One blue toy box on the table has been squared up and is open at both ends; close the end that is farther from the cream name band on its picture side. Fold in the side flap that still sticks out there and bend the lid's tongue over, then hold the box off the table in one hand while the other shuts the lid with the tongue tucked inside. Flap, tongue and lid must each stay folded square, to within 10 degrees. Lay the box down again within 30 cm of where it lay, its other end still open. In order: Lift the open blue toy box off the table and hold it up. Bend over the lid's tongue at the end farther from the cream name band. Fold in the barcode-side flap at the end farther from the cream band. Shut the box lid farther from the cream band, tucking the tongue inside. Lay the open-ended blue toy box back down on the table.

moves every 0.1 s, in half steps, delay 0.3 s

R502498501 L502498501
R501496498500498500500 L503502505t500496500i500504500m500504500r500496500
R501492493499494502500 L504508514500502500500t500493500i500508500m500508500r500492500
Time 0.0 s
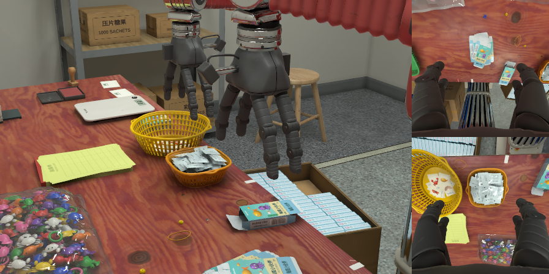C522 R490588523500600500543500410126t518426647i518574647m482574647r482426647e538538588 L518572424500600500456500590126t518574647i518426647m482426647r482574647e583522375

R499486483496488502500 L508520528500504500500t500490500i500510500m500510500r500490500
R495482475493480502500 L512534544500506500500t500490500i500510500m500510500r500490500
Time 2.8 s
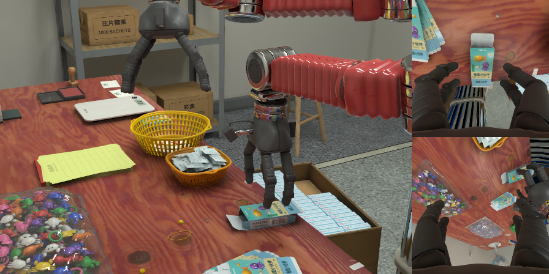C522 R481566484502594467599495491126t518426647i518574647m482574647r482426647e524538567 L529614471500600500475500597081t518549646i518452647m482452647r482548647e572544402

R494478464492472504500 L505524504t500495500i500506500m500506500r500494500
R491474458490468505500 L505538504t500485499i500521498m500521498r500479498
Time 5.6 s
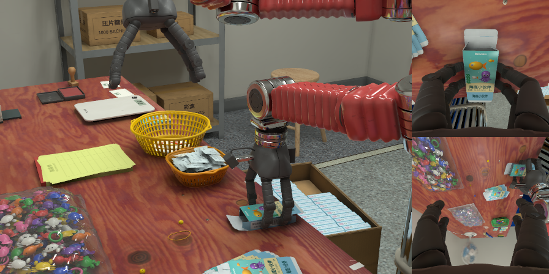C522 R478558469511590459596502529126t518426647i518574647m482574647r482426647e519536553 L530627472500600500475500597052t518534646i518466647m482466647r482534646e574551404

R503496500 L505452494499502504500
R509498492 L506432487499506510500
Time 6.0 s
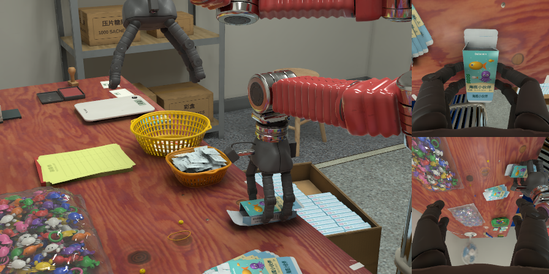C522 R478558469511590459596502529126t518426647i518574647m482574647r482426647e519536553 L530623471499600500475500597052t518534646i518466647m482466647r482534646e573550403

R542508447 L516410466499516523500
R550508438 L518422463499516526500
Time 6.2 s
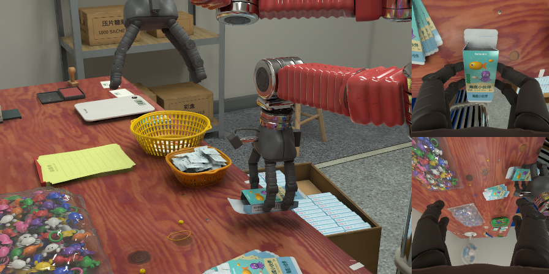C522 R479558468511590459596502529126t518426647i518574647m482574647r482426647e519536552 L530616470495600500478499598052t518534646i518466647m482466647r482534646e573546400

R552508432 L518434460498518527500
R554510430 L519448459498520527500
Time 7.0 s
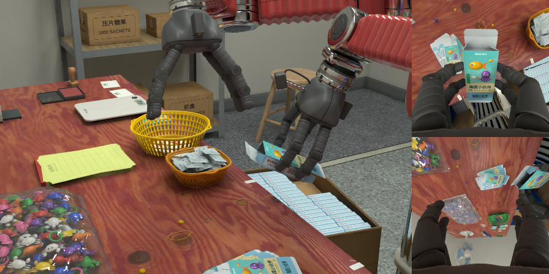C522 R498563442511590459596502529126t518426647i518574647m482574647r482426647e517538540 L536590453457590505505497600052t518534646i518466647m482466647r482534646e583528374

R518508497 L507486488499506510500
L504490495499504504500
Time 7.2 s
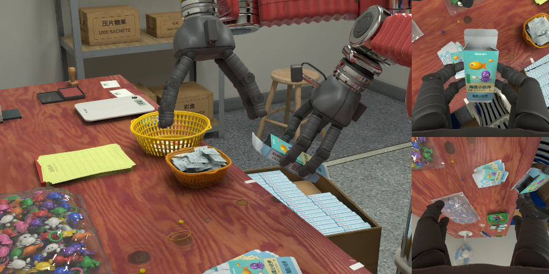C522 R503565438511590459596502529126t518426647i518574647m482574647r482426647e517539537 L537586449449585507512498599052t518534646i518466647m482466647r482534646e588527367

R504498501
hold
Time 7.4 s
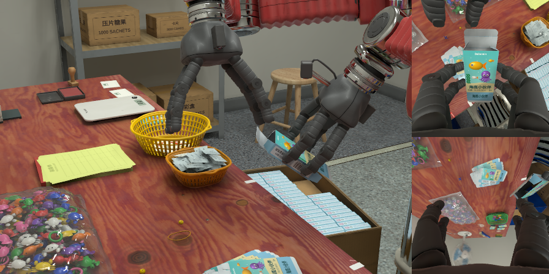C522 R505567438511590459596502529126t518426647i518574647m482574647r482426647e517541537 L538585447444582509515500599052t518534646i518466647m482466647r482534646e591527363

L502498501
hold
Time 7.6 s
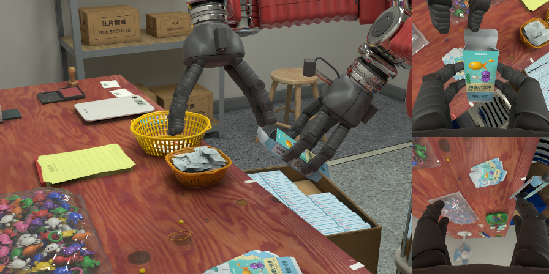C522 R506567438511590459596502529126t518426647i518574647m482574647r482426647e517541537 L538584446443582509516500599052t518534646i518466647m482466647r482534646e592526362

hold
R501502493
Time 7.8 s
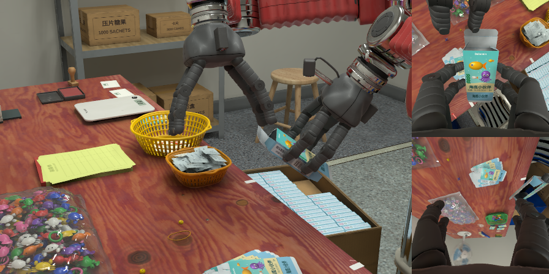C522 R506567438511590459596502529126t518426647i518574647m482574647r482426647e517541537 L538584446443582509516500599052t518534646i518466647m482466647r482534646e592526362

R502508486
R505514481
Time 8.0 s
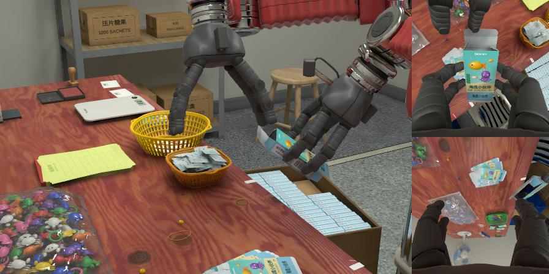C522 R506567438511590459596502529126t518426647i518574647m482574647r482426647e517541537 L538584446443582509516500599052t518534646i518466647m482466647r482534646e592526362

R507518482
R508518491
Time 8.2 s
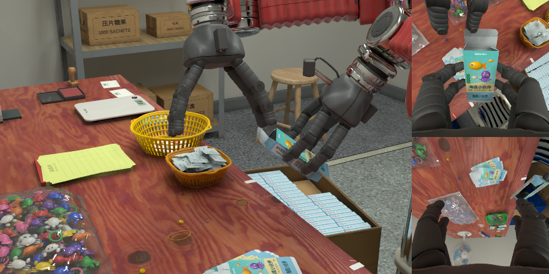C522 R506568437511590459596501529126t518426647i518574647m482574647r482426647e517541537 L538584446443582509516500599052t518534646i518466647m482466647r482534646e592526362

R511516499
R513512503
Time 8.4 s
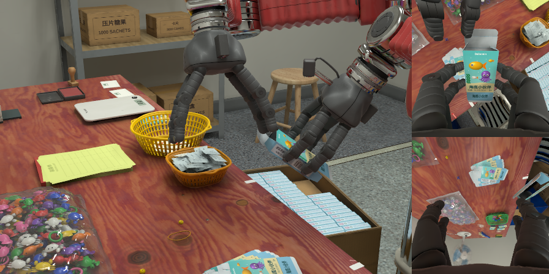C522 R506570435511590459596501529126t518426647i518574647m482574647r482426647e517542535 L538584446443582509516500599052t518534646i518466647m482466647r482534646e592526362

R512508505
hold
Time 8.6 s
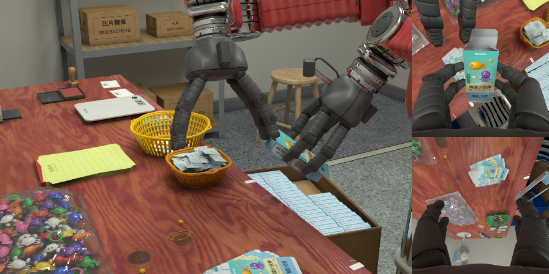C522 R507572434511590459596502529126t518426647i518574647m482574647r482426647e517543534 L538584446443582509516500599052t518534646i518466647m482466647r482534646e592526362

hold
R497490503
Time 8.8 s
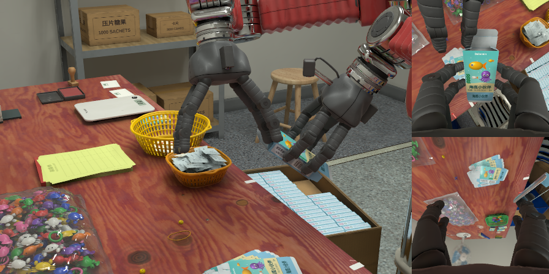C522 R508573434511590459596502529126t518426647i518574647m482574647r482426647e518544535 L538584446443582509516500599052t518534646i518466647m482466647r482534646e592526362

R495480509
R492474519500498500500
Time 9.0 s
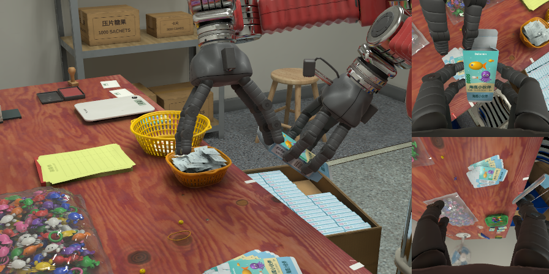C522 R508574434511590459596502529126t518426647i518574647m482574647r482426647e518544535 L538584446443582509516500599052t518534646i518466647m482466647r482534646e592526362

R492476528503498497500
R492486525508494491500
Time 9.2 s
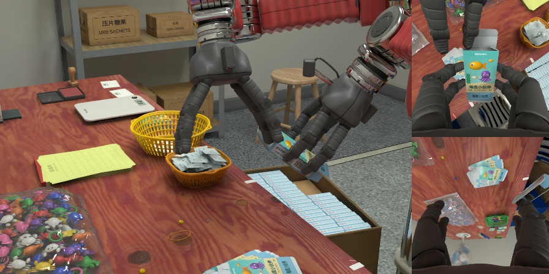C522 R508573435511590459596502529126t518426647i518574647m482574647r482426647e518544536 L538584446443582509516500599052t518534646i518466647m482466647r482534646e592526362

R490498518514488483500
R490508512518484476500
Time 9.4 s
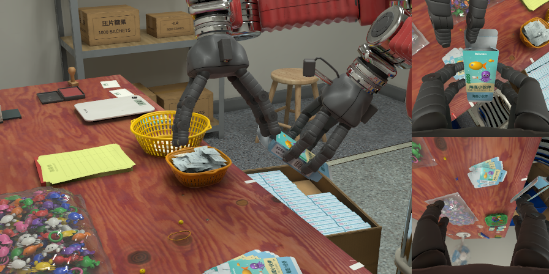C522 R507570437512590459596501529126t518426647i518574647m482574647r482426647e517543537 L538584446443582509516500599052t518534646i518466647m482466647r482534646e592526362

R489514509518484473500
R491518508510490469500
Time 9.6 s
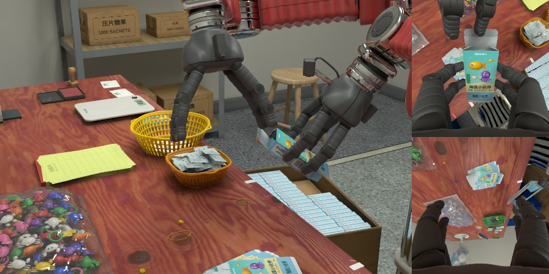C522 R506570440516591462595496532126t518426647i518574647m482574647r482426647e517542537 L538584446443582509516500599052t518534646i518466647m482466647r482534646e592526362

R489524507504494467500
R485528506497498466500
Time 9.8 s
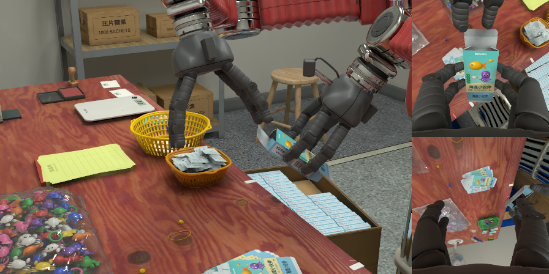C522 R505571441527591470592485537126t518426647i518574647m482574647r482426647e517541533 L538584446443582509516500599052t518534646i518466647m482466647r482534646e592526362

R486530504494500466500
R493532502495500469500
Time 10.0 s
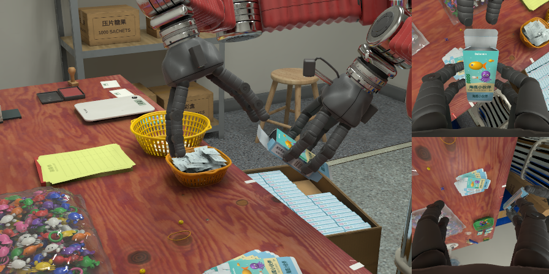C522 R504573442539588474588473539126t518426647i518574647m482574647r482426647e517542529 L538584446443582509516500599052t518534646i518466647m482466647r482534646e592526362

R500534500496500473500
R504528501497500479500
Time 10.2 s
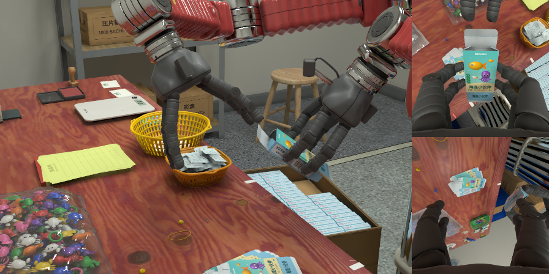C522 R502576442550582473583462540126t518426647i518574647m482574647r482426647e518544526 L538584446443582509516500599052t518534646i518466647m482466647r482534646e592526362

R504522501497500485500
R503510500499500492500
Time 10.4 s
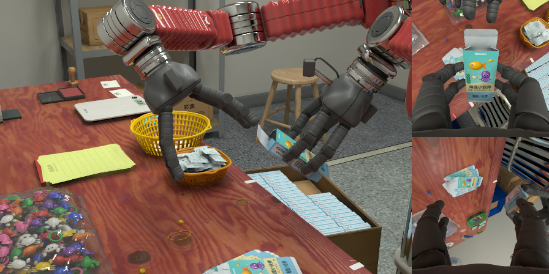C522 R502580442559575471578454541126t518426647i518574647m482574647r482426647e518547523 L538584446443582509516500599052t518534646i518466647m482466647r482534646e592526362

R502502501
hold
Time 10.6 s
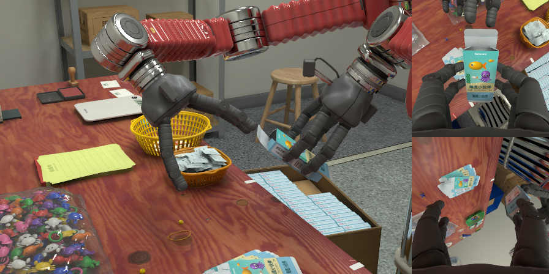C522 R503583442565570470575449542126t518426647i518574647m482574647r482426647e519549521 L538584446443582509516500599052t518534646i518466647m482466647r482534646e592526362

hold
R504498498 Lm500508498r500492499
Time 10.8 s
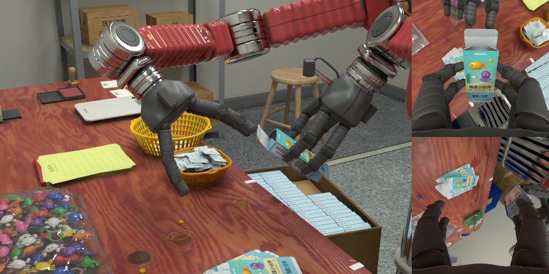C522 R503584442567568470573447542126t518426647i518574647m482574647r482426647e519550520 L538584446443582509516500599052t518534646i518466647m482466647r482534646e592526362

R507498498502500504500
R508494499501500514500
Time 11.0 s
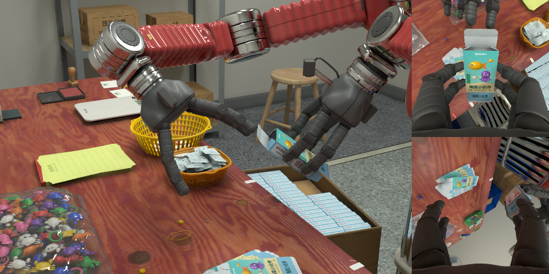C522 R503584442567568470573447542126t518426647i518574647m482574647r482426647e519550520 L538584446443582509516500599052t518534646i518466647m482466647r482534646e592526362

R506486500503500524500
R506480500504500529500
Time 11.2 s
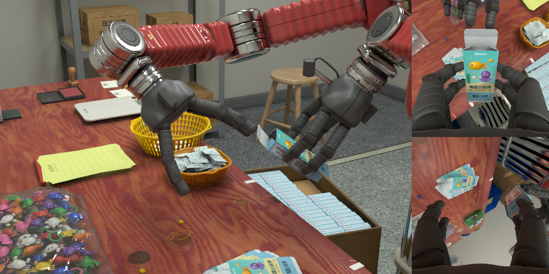C522 R503584442566569470574447542126t518426647i518574647m482574647r482426647e519550520 L538584446443582509516500599052t518534646i518466647m482466647r482534646e592526362

R506478500505500531500
R504476501504500532500
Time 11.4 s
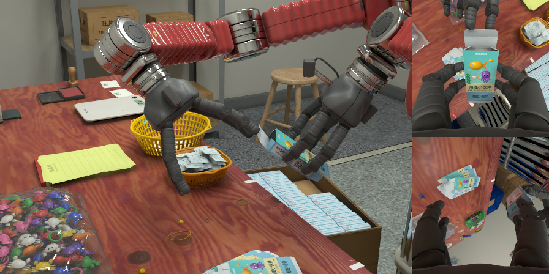C522 R503584442562573471577451541126t518426647i518574647m482574647r482426647e519550521 L538584446443582509516500599052t518534646i518466647m482466646r482534646e592526362

R504476501504500532500
R508478499505500531500
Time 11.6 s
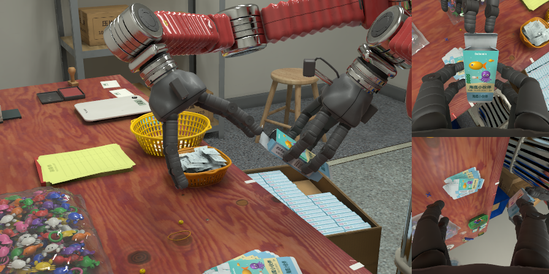C522 R504582442553580472582459540126t518426647i518574647m482574646r482426647e519548524 L538584446443582509516500599052t518534646i518466647m482466646r482534646e592526362

R510478498504500529500
R511480499504498527500
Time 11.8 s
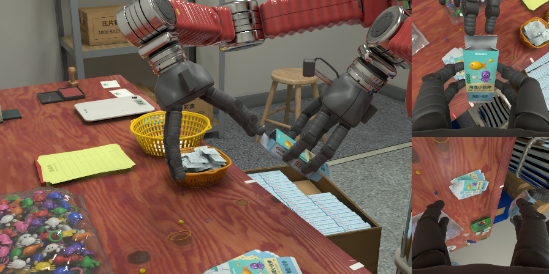C522 R504580442543586474586469540126t518426647i518574647m482574646r482426647e518546527 L538584446443582509516500599052t518534646i518466647m482466646r482534646e592526362

R514482499503498524500
R517486499503500515500
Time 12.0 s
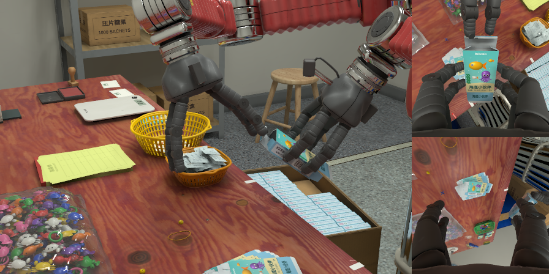C522 R504578442533591476589478539126t518426647i518574647m482574646r482426647e517544528 L538584446443582509516500599052t518534646i518466647m482466646r482534646e592526362

R520490498502500507500
R517492499500500503500
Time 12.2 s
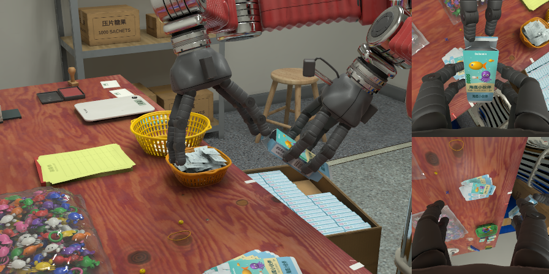C522 R505577442524594477591486540126t518426647i518574647m482574646r482426647e517542530 L538584446443582509516500599052t518534646i518466647m482466646r482534646e592526362

R514494499
hold
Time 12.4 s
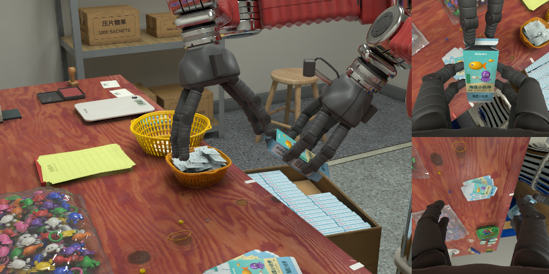C522 R507576441520596478591490539126t518426647i518574647m482574646r482426647e517540530 L538584446443582509516500599052t518534646i518466647m482466646r482534646e592526362

R504496501500500500500
R504494501502500504500
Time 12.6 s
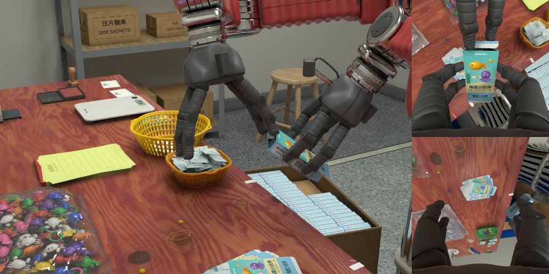C522 R508575441519596478591491539126t518426647i518574647m482574646r482426647e517540530 L538584446443582509516500599052t518534646i518466647m482466646r482534646e592526362

R504490501502500510500
R504486501501500517500
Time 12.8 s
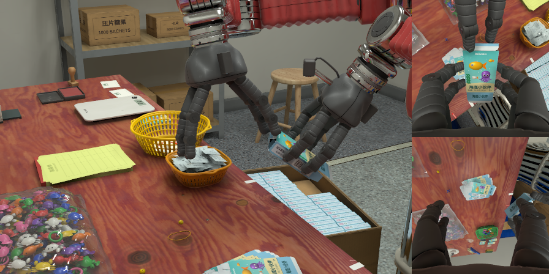C522 R509575441519596478591491539126t518426647i518574647m482574646r482426647e517540531 L538584446443582509516500599052t518534646i518466647m482466646r482534646e592526362

R503484500502500520500
R503486500503500518500
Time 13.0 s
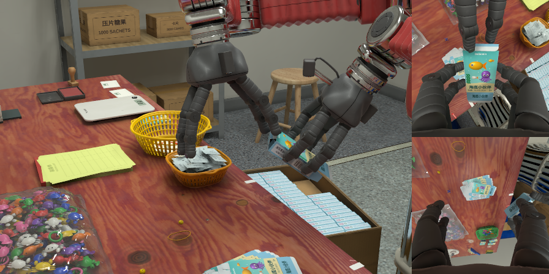C522 R509575441517596479592493539126t518426647i518574647m482574646r482426647e517540531 L538584446443582509516500599052t518534646i518466647m482466646r482534646e592526362

R503488500504500514500
R502496501502500507500
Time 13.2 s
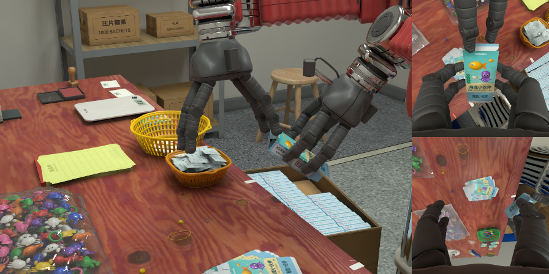C522 R509574441510597479592499539126t518426647i518574647m482574646r482426647e517539531 L538584446443582509516500599052t518534646i518466647m482466646r482534646e592526362

R499500502
R496504502
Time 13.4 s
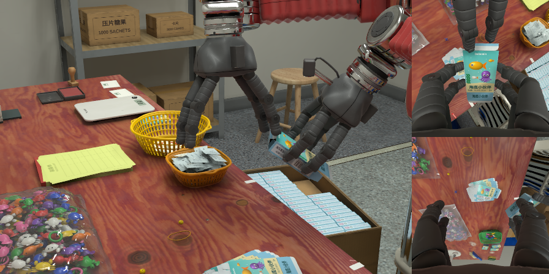C522 R509572441504598481592504539126t518426647i518574647m482574646r482426647e517537531 L538584446443582509516500599052t518534646i518466647m482466646r482534646e592526362

R496504502
hold
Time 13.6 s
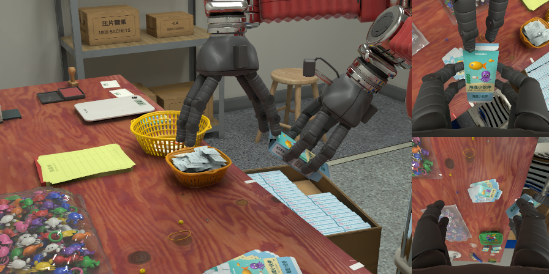C522 R509573441502598481592505539126t518426647i518574647m482574646r482426647e517536530 L538584446443582509516500599052t518534646i518466647m482466646r482534646e592526362

hold
hold
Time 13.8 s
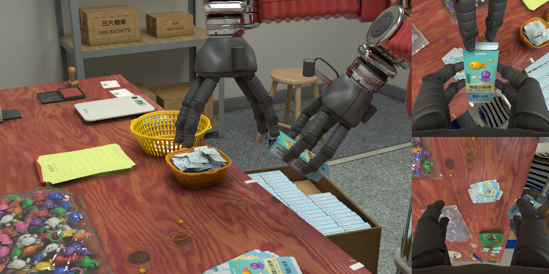C522 R508573441502598481592505539126t518426647i518574647m482574646r482426647e517537531 L538584446443582509516500599052t518534646i518466647m482466646r482534646e592526362

R502500501498500496500
R502504501498500490500
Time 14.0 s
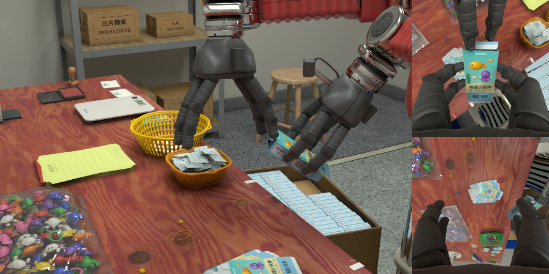C522 R508573441502598481592505539126t518426647i518574647m482574646r482426647e517537531 L538584446443582509516500599052t518534646i518466647m482466646r482534646e592526362

R502508501497500485500
R502510501497500482500
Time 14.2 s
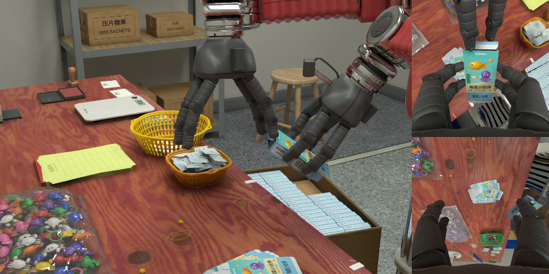C522 R508573441503598481592505539126t518426647i518574647m482574646r482426647e517537531 L538584446443582509516500599052t518534646i518466647m482466646r482534646e592526362

R500510500497500482500m500499500
R500510500497500482500
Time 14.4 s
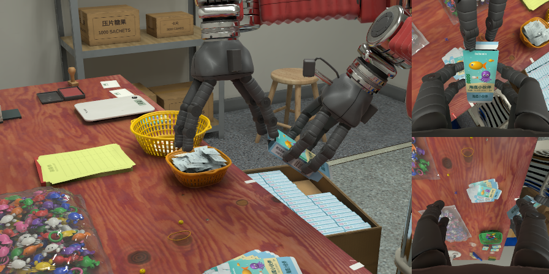C522 R508574441507598480592501539126t518426647i518574647m482574646r482426647e517538531 L538584446444582509516500599052t518534646i518466647m482466646r482534646e592526362

R503510500497500482500
R503510500497500482500
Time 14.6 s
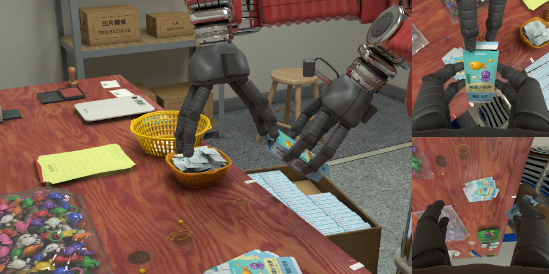C522 R508576441514597479592495539126t518426647i518574647m482574646r482426647e517539531 L538584446443582509516500599052t518534646i518466647m482466646r482534646e592526362

R502510501497500482500m500499501
R502510501497500482500
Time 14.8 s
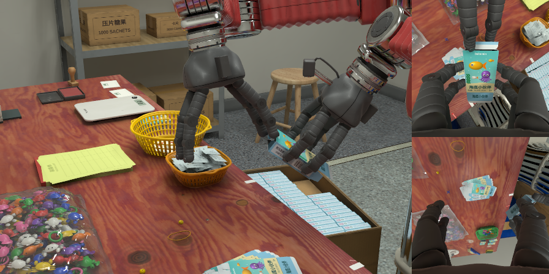C522 R508577441521595478591489539126t518426647i518574647m482574646r482426647e517541531 L538584446443582509516500599052t518534646i518466647m482466646r482534646e592526362

R504504501
R507496501500500500500i500502499m500498501
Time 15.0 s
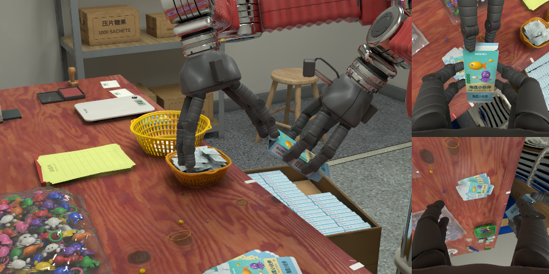C522 R508578441528593477590483540126t518426647i518573647m482575646r482426647e517542530 L538584446443582509516500599052t518534646i518466647m482466646r482534646e592526362

R508490499501500508500
R510488498501500511500i500503499
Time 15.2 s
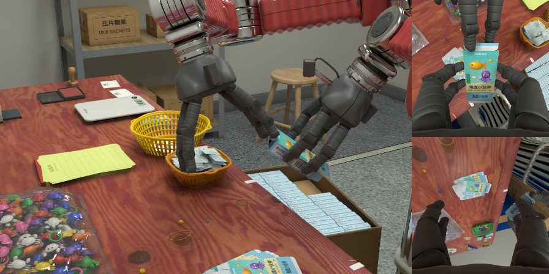C522 R508579441534591476589478540126t518426647i518573647m482575646r482426647e517544530 L538584446444582509516500599052t518534646i518466647m482466646r482534646e592526362

R511490499501500508500m500498501
R508492499501502508500m500499500
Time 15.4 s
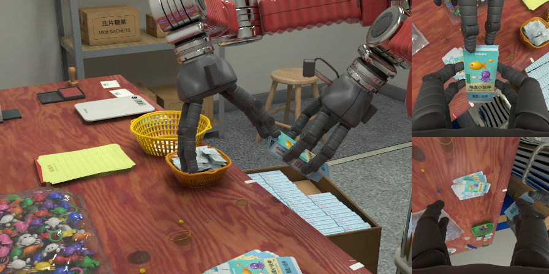C522 R509579441533592477589479540126t518426647i518572647m482575647r482426647e517544530 L538584446443582509516500599052t518534646i518466647m482466646r482534646e592526362

Ri500502499
R504498501m500501499
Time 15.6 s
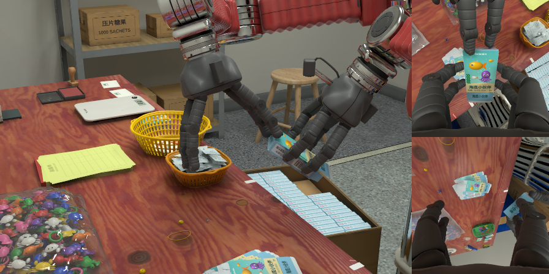C522 R510578441529593477590482540126t518426647i518574647m482574647r482426647e517543530 L538584446443582509516500599052t518534646i518466647m482466646r482534646e592526362

Ri500503499
Ri500503499
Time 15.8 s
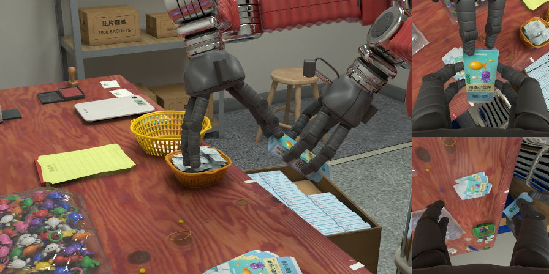C522 R510578441527594477590484540126t518426647i518574647m482573647r482426647e517543530 L538584446444582509516500599052t518534646i518466647m482466646r482534646e592526362

R503496500
R500494500
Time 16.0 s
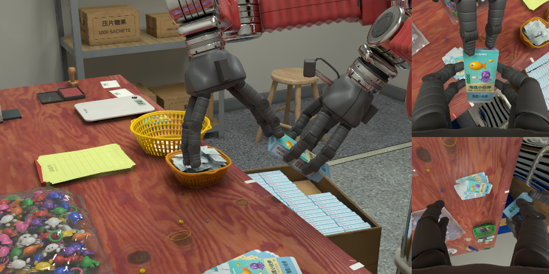C522 R510578441527594477590484540126t518426647i518573647m482573647r482426647e517543530 L538584446444582509516500599052t518534646i518466647m482466646r482534646e592526362

R496490502
R486480504
